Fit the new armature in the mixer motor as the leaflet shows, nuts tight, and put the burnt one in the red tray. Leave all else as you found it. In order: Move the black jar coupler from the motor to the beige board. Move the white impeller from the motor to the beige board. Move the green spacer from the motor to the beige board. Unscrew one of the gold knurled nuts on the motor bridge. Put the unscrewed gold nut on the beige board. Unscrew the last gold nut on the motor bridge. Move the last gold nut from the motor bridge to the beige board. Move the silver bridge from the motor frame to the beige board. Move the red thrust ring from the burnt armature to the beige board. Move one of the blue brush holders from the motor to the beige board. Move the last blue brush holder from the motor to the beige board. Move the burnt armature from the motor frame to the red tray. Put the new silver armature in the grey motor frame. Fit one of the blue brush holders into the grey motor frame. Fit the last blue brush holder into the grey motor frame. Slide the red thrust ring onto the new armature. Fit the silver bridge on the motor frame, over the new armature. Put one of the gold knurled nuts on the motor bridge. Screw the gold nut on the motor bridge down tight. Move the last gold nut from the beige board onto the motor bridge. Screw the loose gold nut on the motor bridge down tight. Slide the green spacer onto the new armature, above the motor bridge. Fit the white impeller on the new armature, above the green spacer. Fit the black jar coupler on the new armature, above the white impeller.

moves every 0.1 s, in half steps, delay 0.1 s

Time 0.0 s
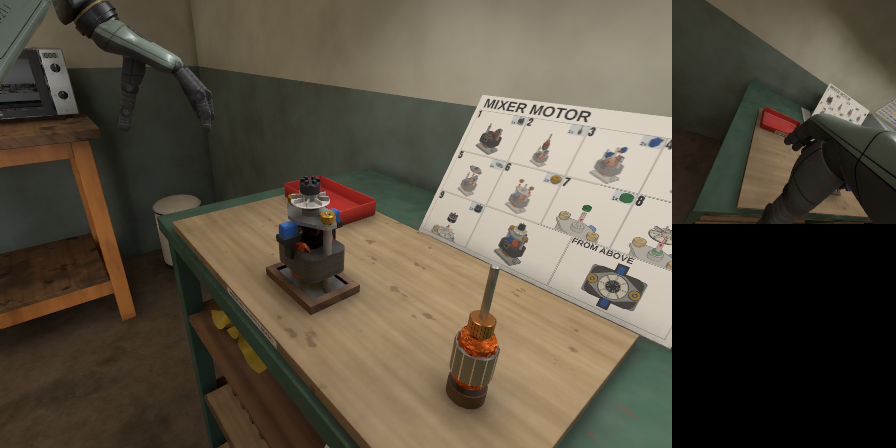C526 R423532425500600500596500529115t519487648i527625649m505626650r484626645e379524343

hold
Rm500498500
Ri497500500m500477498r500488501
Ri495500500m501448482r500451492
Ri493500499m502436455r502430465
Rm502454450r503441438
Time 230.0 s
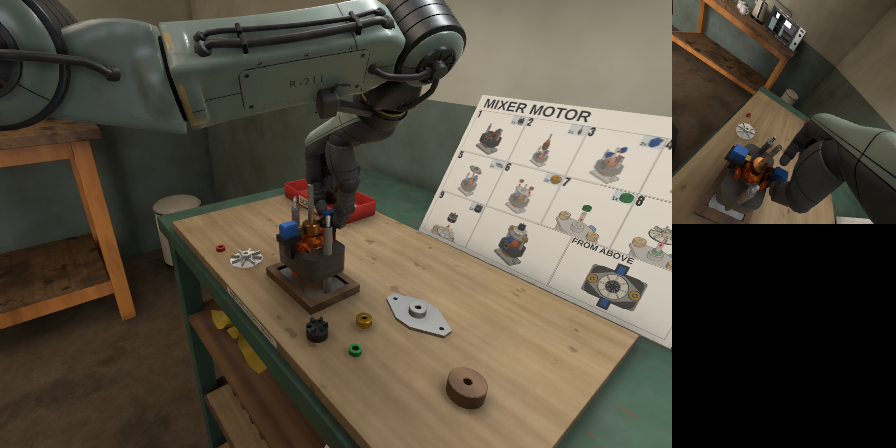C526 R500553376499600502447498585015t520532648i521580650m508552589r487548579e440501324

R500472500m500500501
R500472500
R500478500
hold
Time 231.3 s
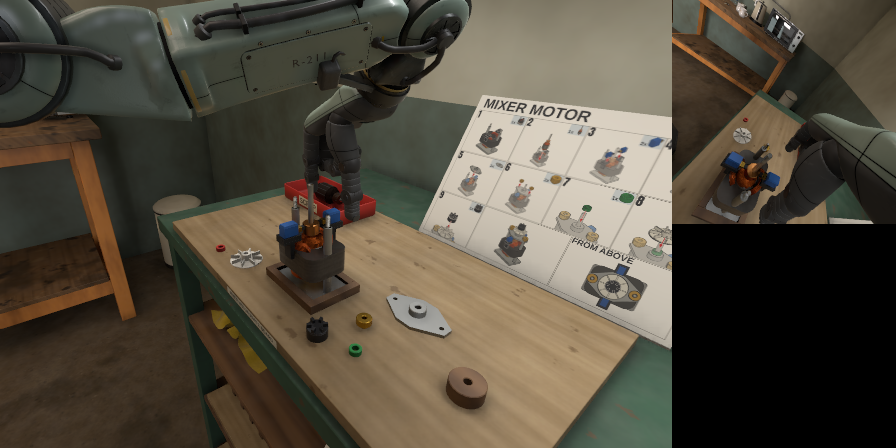C526 R500547376499600502447498585075t519493649i519622649m508552590r487548580e440501325

hold
hold
R497482501t500507501i500497501
R493462502500502500500t500510501i500494501
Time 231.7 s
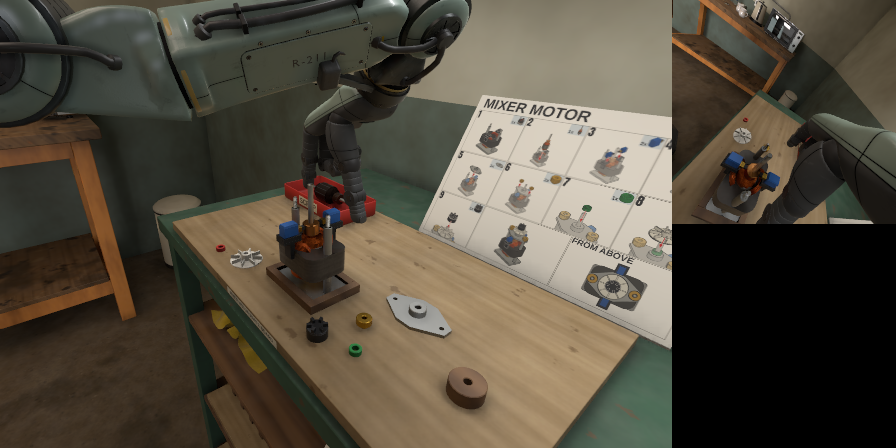C526 R500546376499600502447498585080t520489648i520624649m508552590r487548580e440501325

R478448507500510500500t500512500i500491501
R459444515499516502500t500511500i500490500
R439458523499520502500t500511500i500490500
R422478530500522500500t500510500i500490500
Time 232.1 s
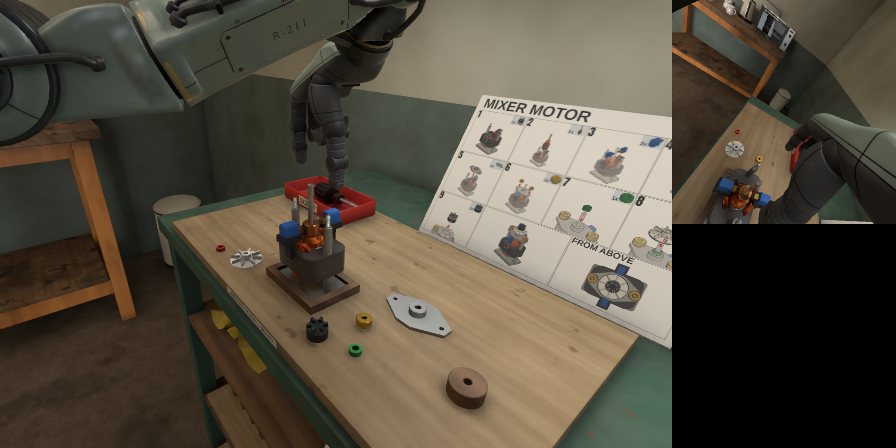C526 R491535379499600502457498590059t520504649i520611650m508552590r487548580e434507325

R412504533498524499500t500510495i500490499
R410526535497526501500t500511488i499490493
R412544533499526502500t501510484i500490488
R420556530500526500500i502491484
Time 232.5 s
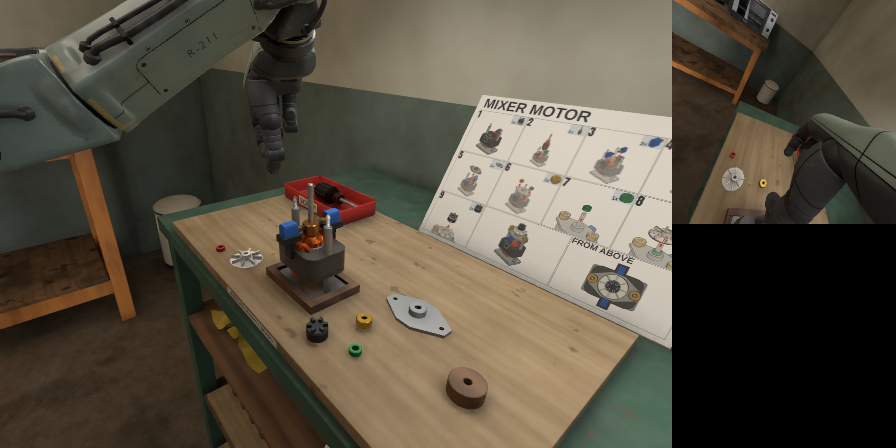C526 R472539387500600501476499597036t520519638i520596643m508552590r487548580e415519324

R428568526500526500500t502505491i503491487
R435576524502526501500t501507495i502491493
R446586522502526501500t501509497i501490498
R456592517500526500500t500509499i500495500
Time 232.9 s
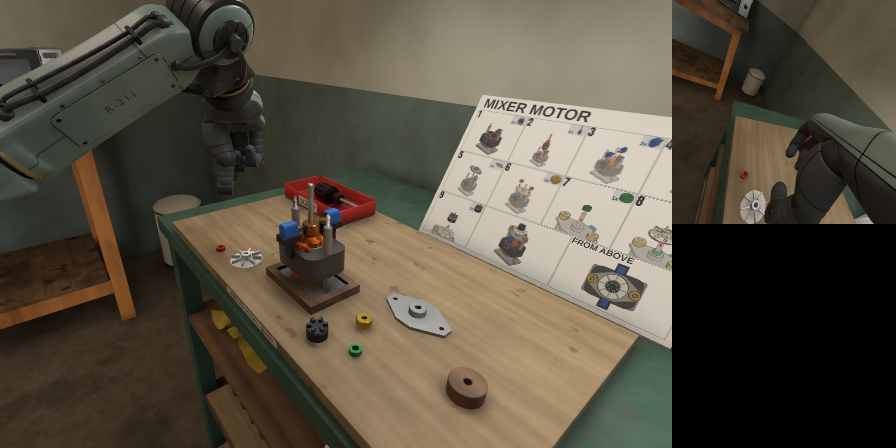C526 R457556393500600500496500600022t522527629i522584630m508552590r487548580e396528318

R468592512500524500500i501495500
R480588508501520498500t500501500
R489572502501512498500
R496548501501506498500t500501500i500499500
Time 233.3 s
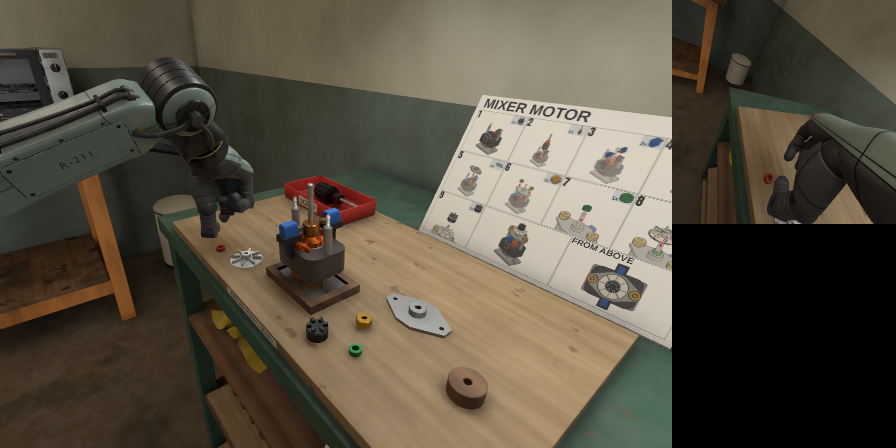C526 R452575394500600500511500599015t522532629i523580630m508552590r487548580e386531313

R500526500t500500499i500498499
Rt500499500i500499500
Rt500499500
Rt500504499i500497499m500500498r500500498
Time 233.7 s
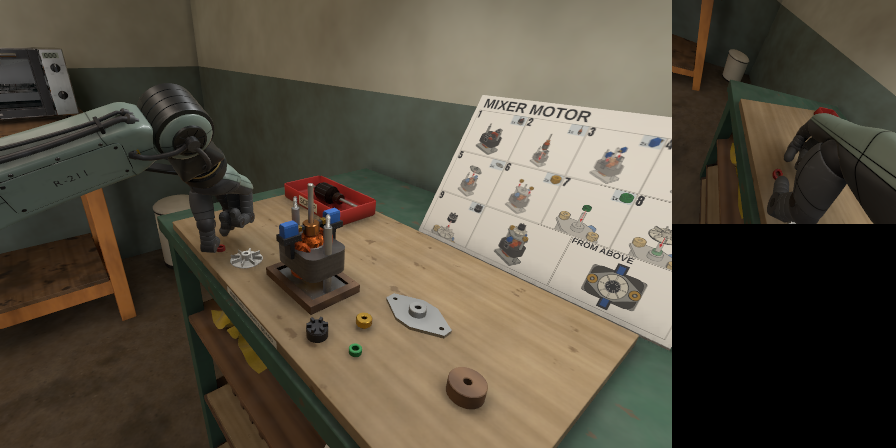C526 R452578394500600500512500599015t522532628i523578630m508552589r487548580e385531313

R500500500t500501500i500501500m500501500r500501500
R500508500t500501500m500500501r500500501
R500516500501500503500t500500501i500502501m500500501r500500501
R500518500
R500518500
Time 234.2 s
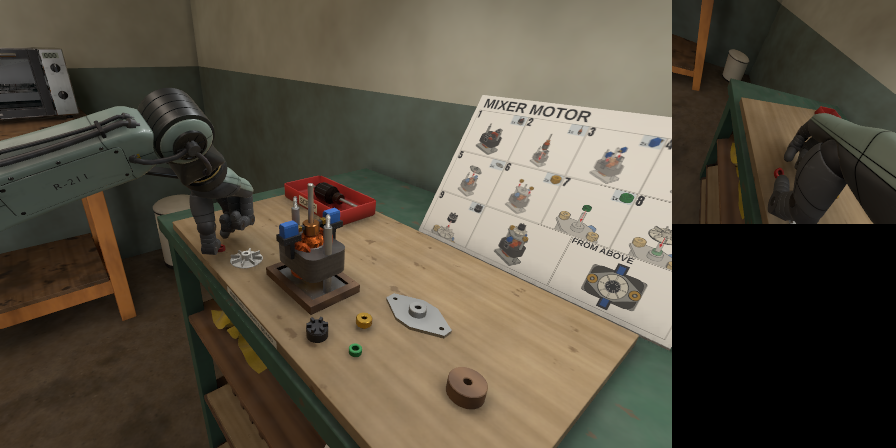C526 R452580395499600500512500599013t522534629i523579630m508552590r487548580e385531313

R500512500
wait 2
Rt500501500i500499500
Rt500505500i500495500
hold
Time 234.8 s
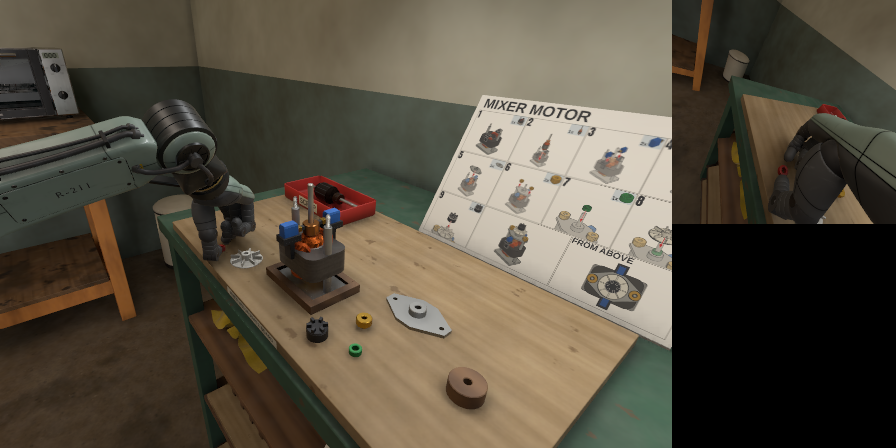C526 R452582395499600501512500599012t522534629i523579631m508552589r487548580e385531313

Ri500495500
Ri501495500
Rt500501500i501495500
Rt500501500i501495500
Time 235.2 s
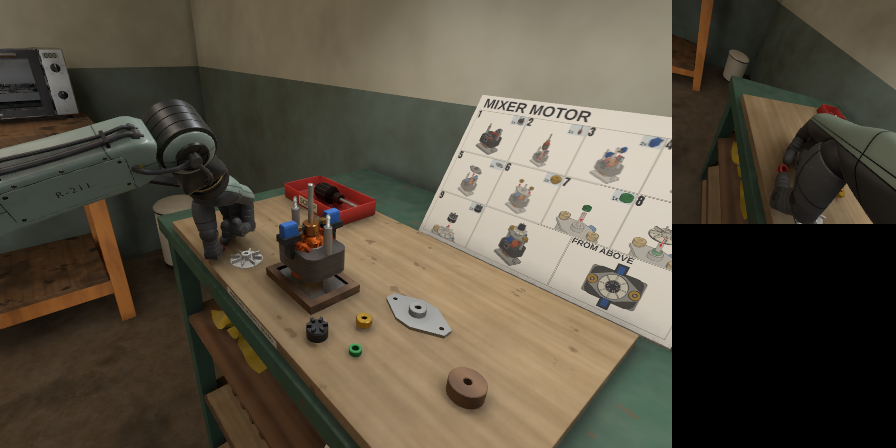C526 R452582395499600501512500599004t522539629i524572631m508552589r487548580e385532313

Rt500502500i500495500
Rt500500499i500499499
Rt500503498i500497498m500500498r500500498
Rt501506496i501495496m500500496r500500496
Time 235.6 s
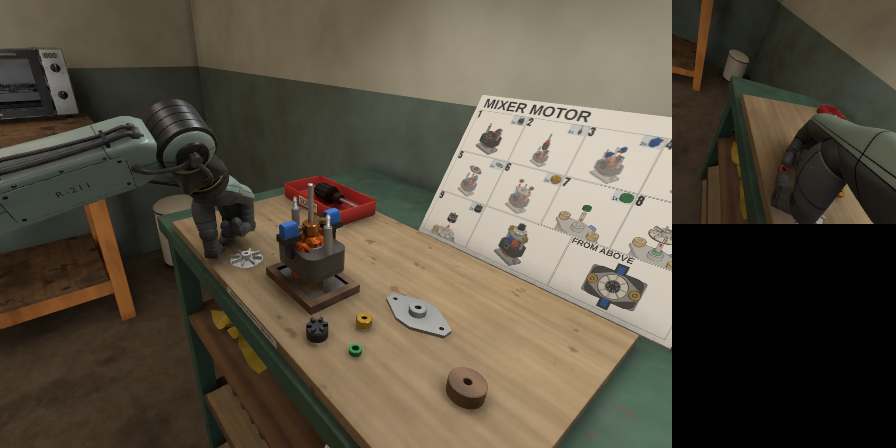C526 R452582395499600501512500599003t522539629i524569631m508552589r487548580e385531313

Ri501494497
R500498500t501507498i501493497m500500496r500500496
R500486500m500500496r500500497
R503466499m500500496r500500497
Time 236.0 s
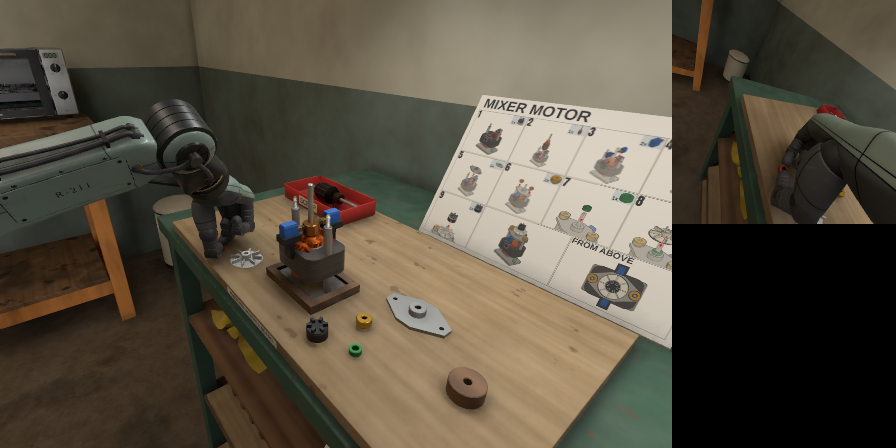C526 R452582394499600500512500599001t522540628i524569631m508552584r487548575e385531313

R511440493500498500500m500500496r500501497
R522420486498496499500m500500496r500501497
R539414480498496499500
R552416473499494502500m500500497r500501497
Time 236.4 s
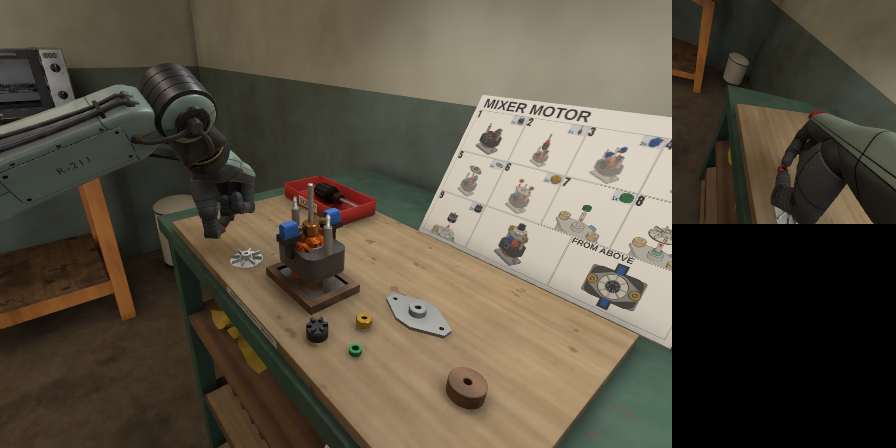C526 R455567392500600500510500599001t522540629i524569631m508553579r487549571e390530315

R562420466499494502500
R568426462498494499500m500501498r500501498
R574432458498494499500r500501498
R576438456499492502500
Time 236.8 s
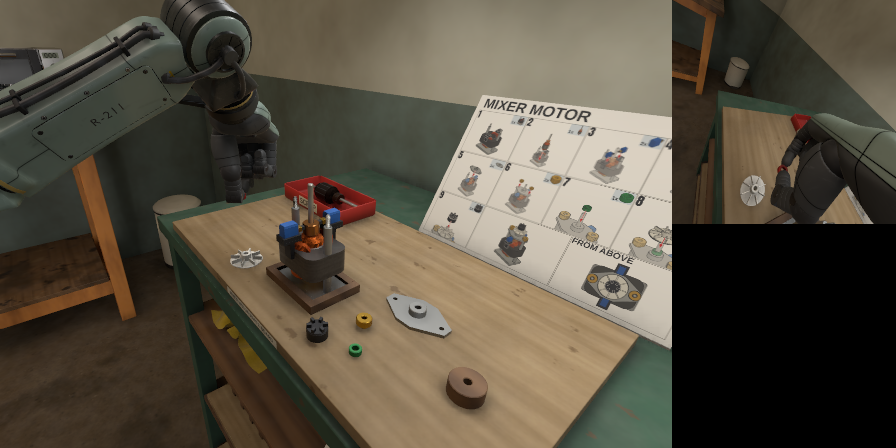C526 R469550385501600500506500600002t522540629i524569631m508553577r486551568e404526318

R580448453499494502500
R582456452498494499500
R573470460
R560486468498498499500
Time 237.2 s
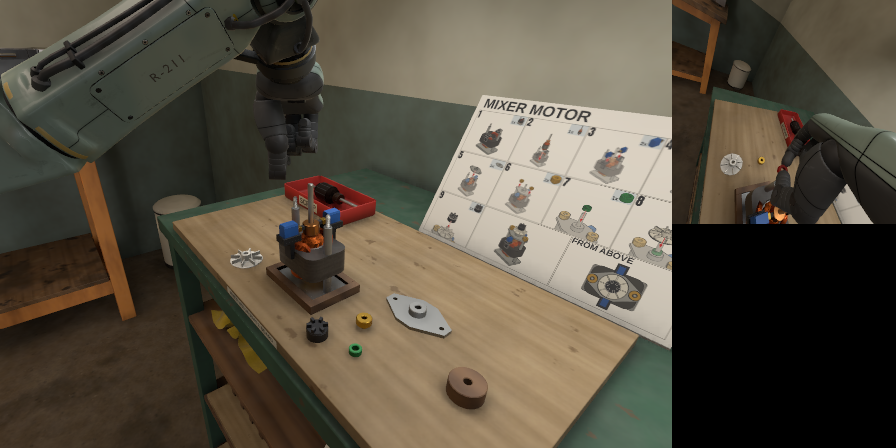C526 R487539374500600500501500600002t522540629i524569631m508553576r486551567e420518318

R537500479
R514510490
R503510499
hold
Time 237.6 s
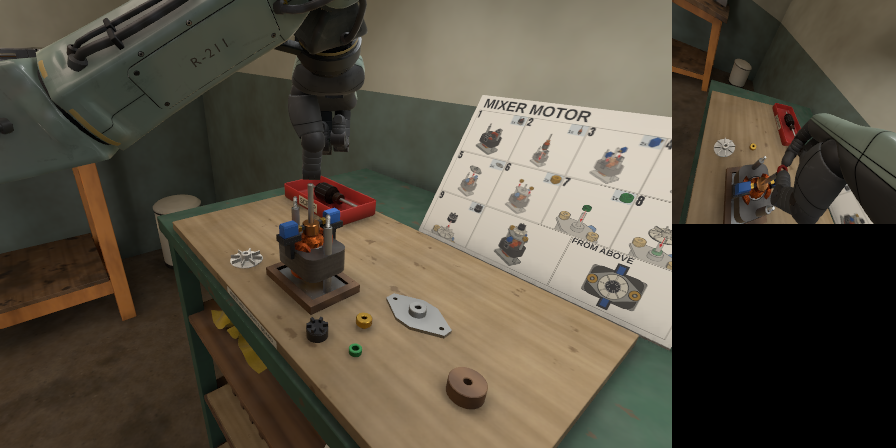C526 R494540370500600500500500600002t523540629i524569631m508553576r486551567e423516317

hold
hold
R501504498
R499508497502498501500
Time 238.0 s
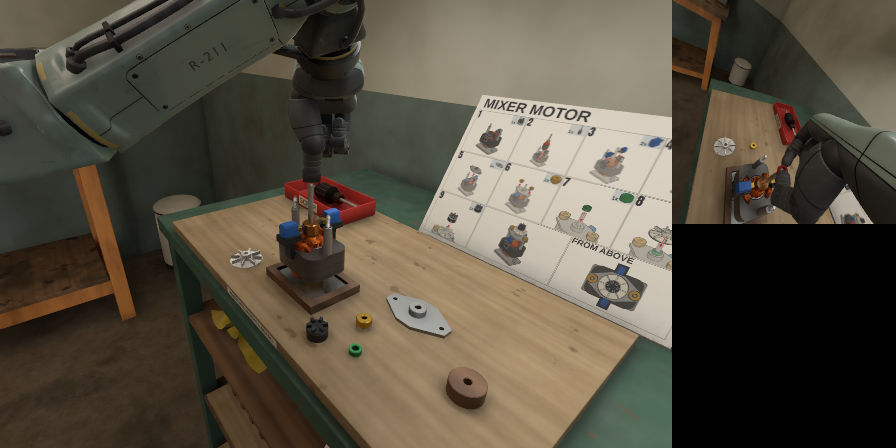C526 R494540370500600499500501600002t522540629i524569631m508553576r486551567e423516317

R499512497
R501516498
R500528500
R500540500
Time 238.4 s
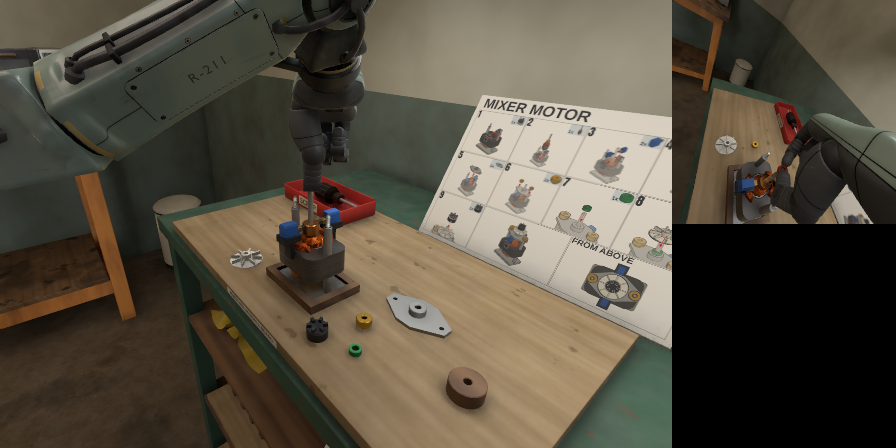C526 R494545370500600500499500600002t522540629i524569631m508553576r486551567e422517317

R500546500
R500546500
R498536499
R500524500
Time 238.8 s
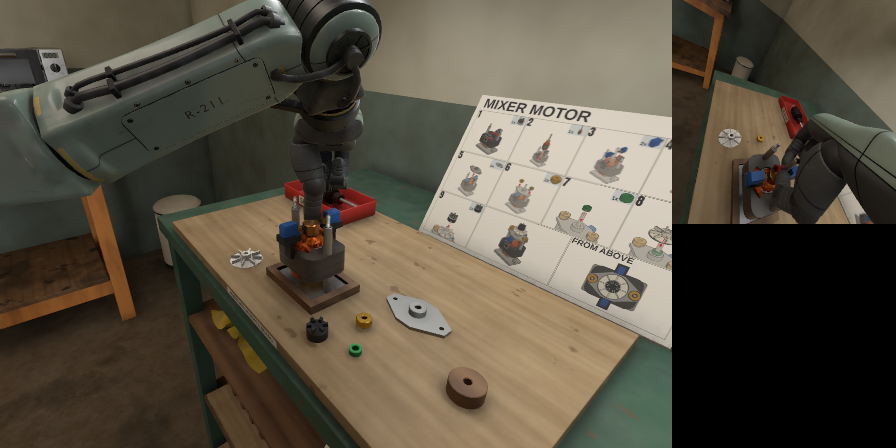C526 R494554370500600500499500600002t522540629i524569631m508553576r486551567e420519316

R500512500
hold
hold
Rt500504498i501496498
Rt500500499i500499500
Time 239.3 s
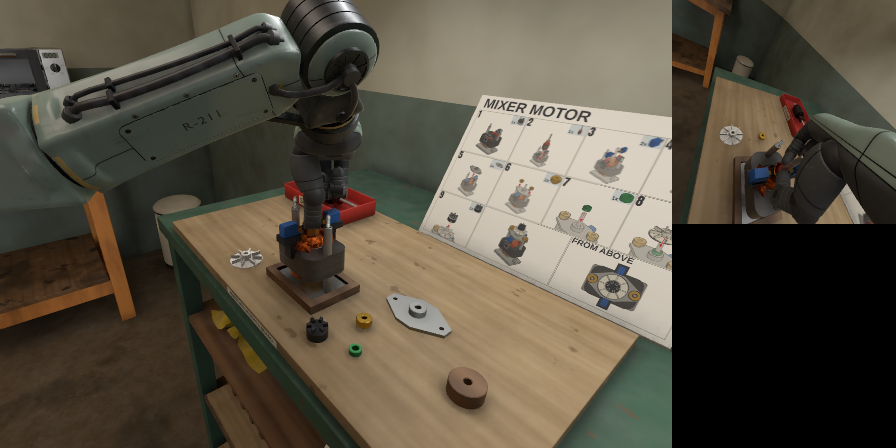C526 R494556370500600500499500600002t522540629i524569631m508553576r486551567e419519316

Rt500499500i500501500
hold
Rt500498501i500502500
Rt500498500i500502500
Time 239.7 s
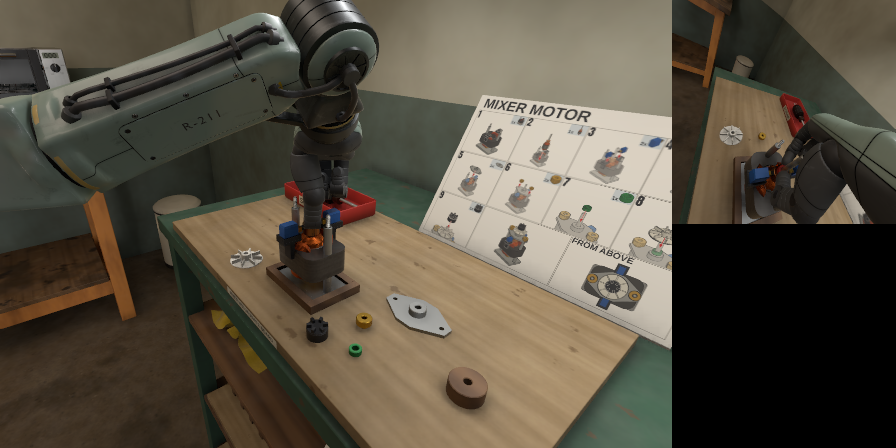C526 R494556370500600500499500600003t522540628i524570631m508553576r486551567e419519316

Rt500495500i499505500m500500501r500500501
Rt500493501i499509500m500499506r500498506
Rt500495500m500498509
Rt500499500m500499509r500499506
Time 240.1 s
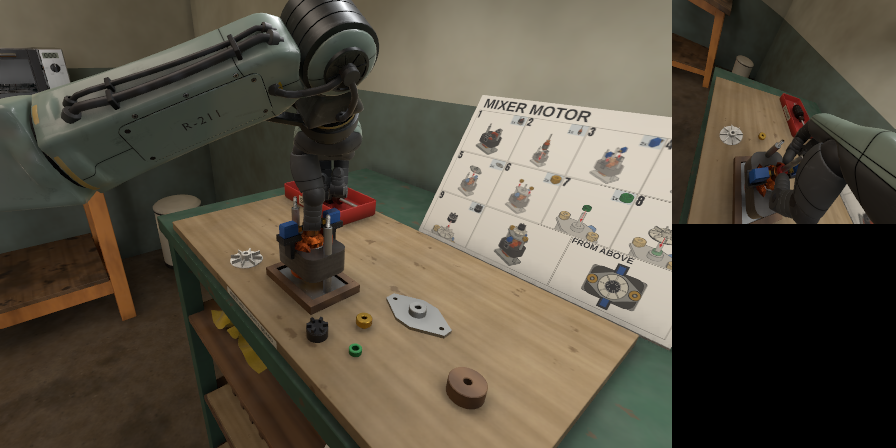C526 R494556370500600500499500600012t522533629i523577631m508553580r487550571e419519316

Rm500500507r500499507
Ri500500499
hold
Rm500500501r500500502
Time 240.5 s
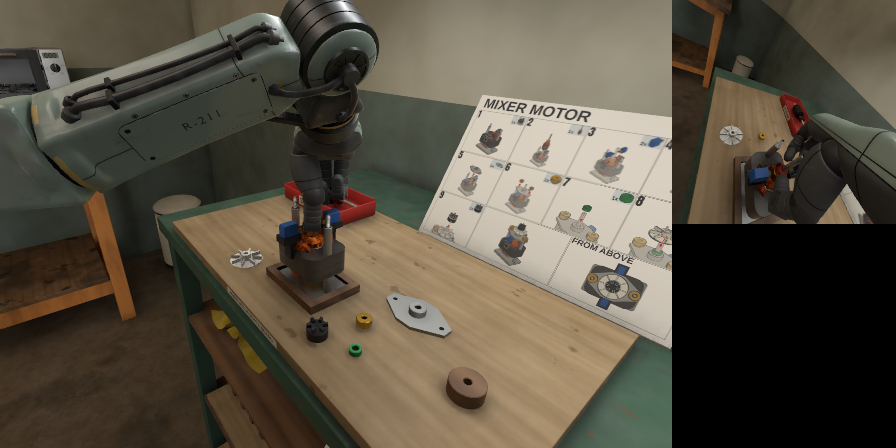C526 R494556370500600500499500600013t522534629i523579630m508552589r487548579e419519316

hold
R500498500
R500490500
R500476500
R500456500
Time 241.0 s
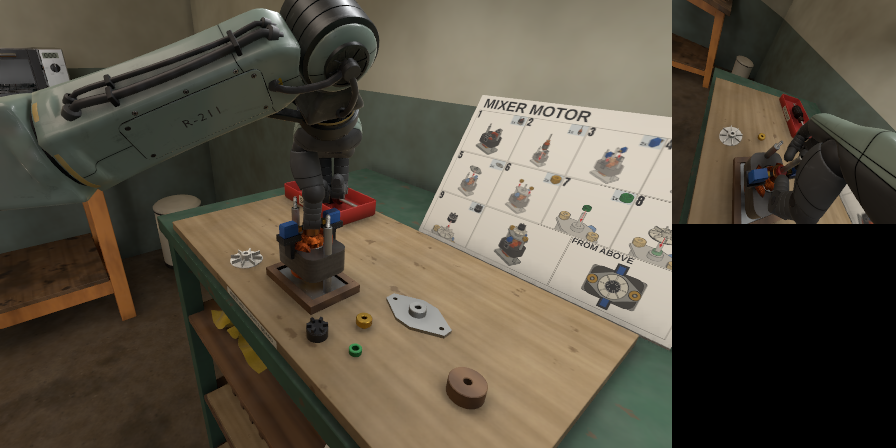C526 R494553370500600500499500600013t522534629i523579630m508552589r487548580e420519316

R500438500
R504438499
R508454496499502502500
R521478488499506502500
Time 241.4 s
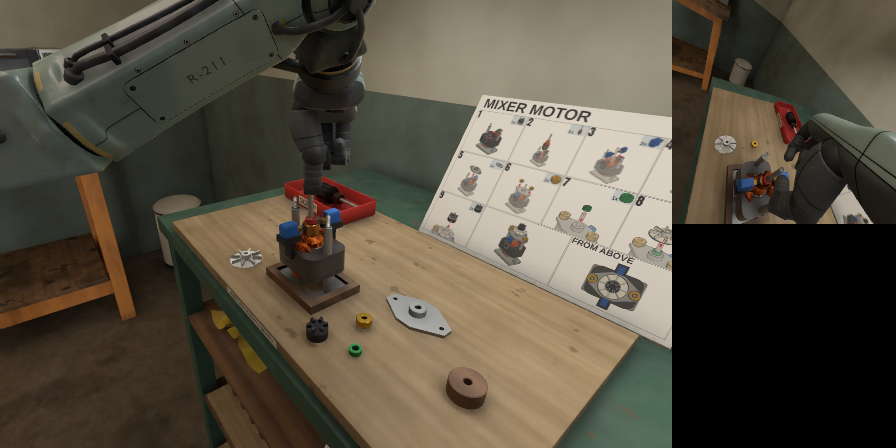C526 R494541370500600500500500600013t522534629i523579630m508552589r487548580e423516317

R537496479500514500500
R550512473500524500500
R556522473500530500500
R557530471500534500500
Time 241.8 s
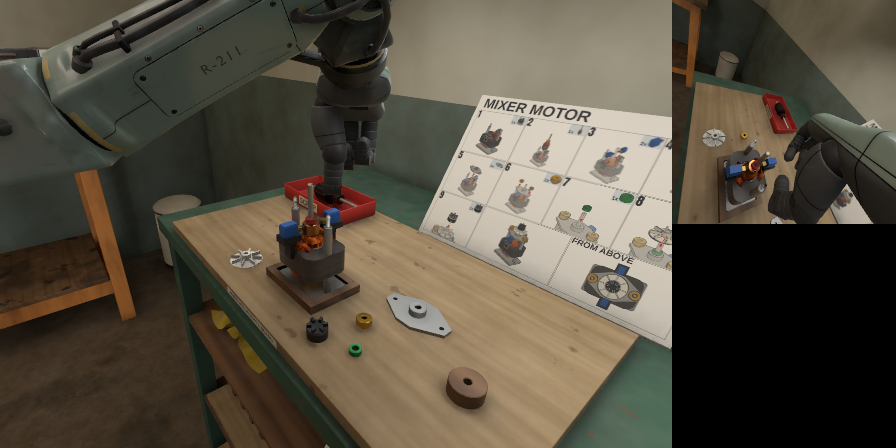C526 R505543364499600500516500599013t522534629i523579630m508552589r487548580e426515315

R557536471501534498500
R554538472499534497500
R552542471499536497500
R550546473501536498500
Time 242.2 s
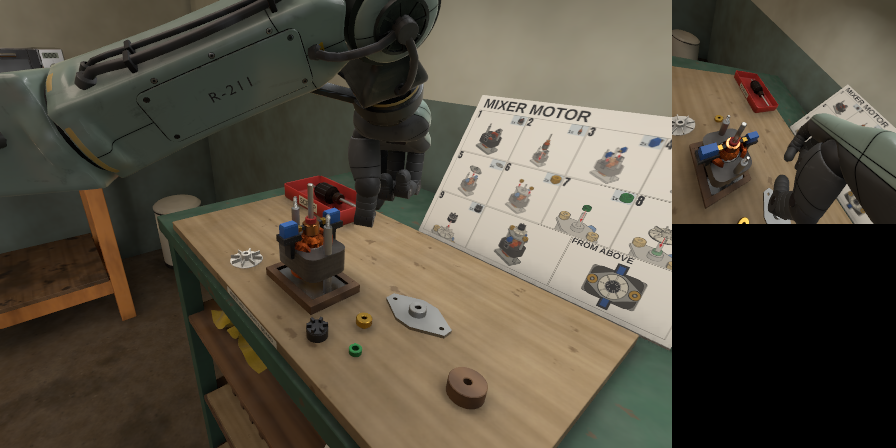C526 R517551358499600500542500591013t522534629i523579630m508552589r487548580e427514312

R547550474501536498500
R544554477499536497500
R539558480499536497500
R531560483499534497500
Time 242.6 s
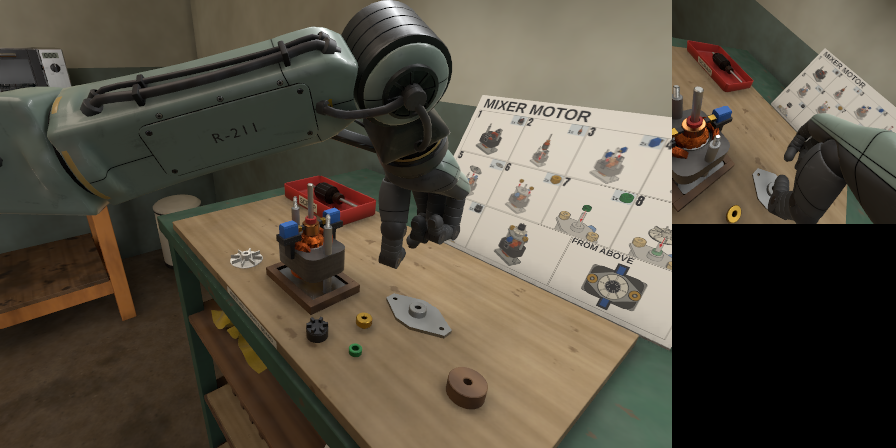C526 R527563352499600501565501576013t522534629i523579630m508552589r487548580e427514311

R524560487499530497500
R516554491499522497500
R508544496499512497500
R503528499499506497500
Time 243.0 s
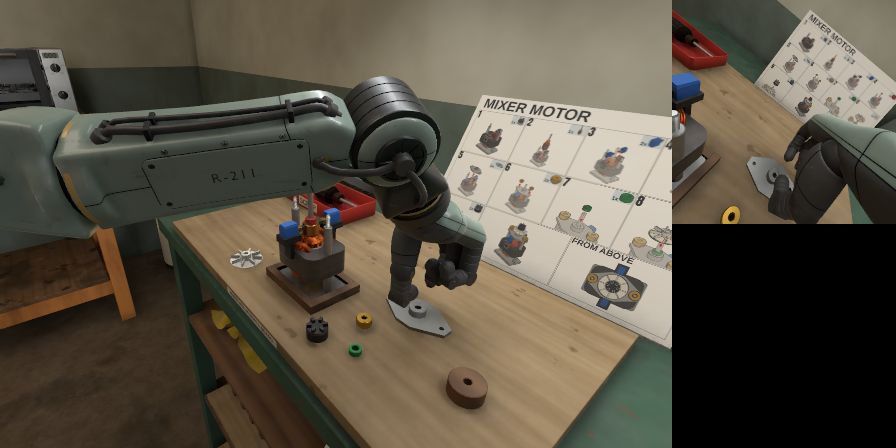C526 R531575350499600500577501564013t522534629i523579630m508552589r487548580e427515311

R500512500
hold
R500500500501500498500
R500500500
